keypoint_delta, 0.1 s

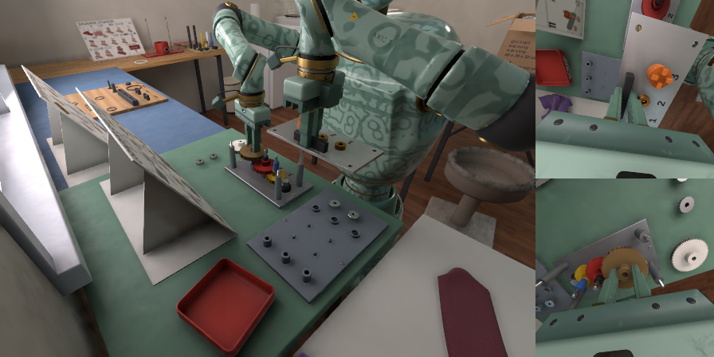R -44 368 658, 0 100 -1, -52 0 85, 25. L 79 248 466, -1 100 -1, 75 1 67, 12. Base. Camera 461, -1 59 81, 100 1 0

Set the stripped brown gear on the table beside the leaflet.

R499476500496499508506499491 L500498500492500493509501508 B500500500
